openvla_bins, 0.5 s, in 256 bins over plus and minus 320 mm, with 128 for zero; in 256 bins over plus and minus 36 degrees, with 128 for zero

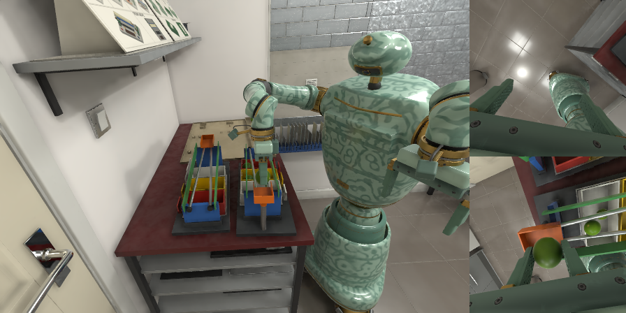R 85 61 670, 6 93 35, 4 -35 93, 44. L 372 106 456, 5 87 50, -43 -43 79, 110. Base. Camera 592, -6 -86 -50

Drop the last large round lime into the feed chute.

129 137 132 128 128 128 97 128 128 128 128 128 128 255 128 128 128
